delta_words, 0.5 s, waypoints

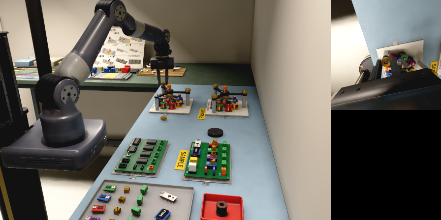R -25 444 1492, 0 100 1, 100 0 -10, 25. Base. Camera 540, -1 37 93, 100 3 0

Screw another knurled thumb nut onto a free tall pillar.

R left 1 down 1 near 1 cw 67 close 25 B500500500
